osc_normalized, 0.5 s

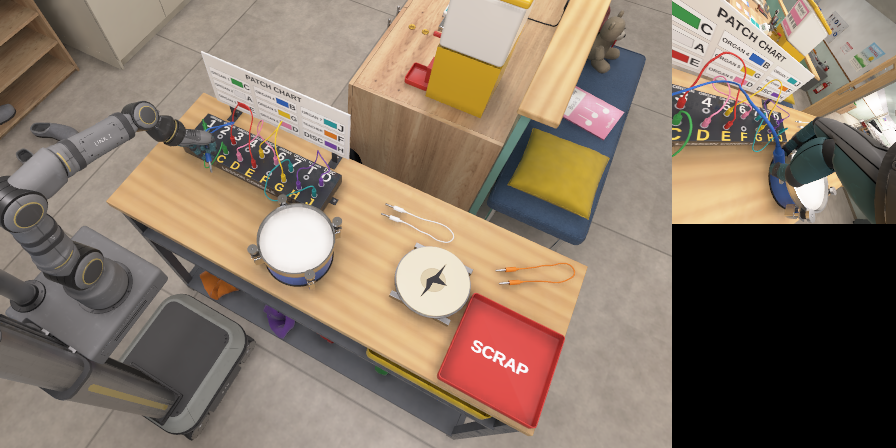R 462 -100 260, -5 -4 -100, 69 -73 -1, 1, tips 12 31 104, 13 51 105, 5 38 53. Base. Camera 12 -745 1259, 39 22 -89, 49 -87 0

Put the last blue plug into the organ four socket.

[0.522, 0.099, 0.047, 0.298, -0.227, 0.405, 1.00, 0.002, 0.035, -0.015, 0.008, -0.030, -0.012, 0.000, 0.000, 0.000, 0.000, 0.000, 0.000]
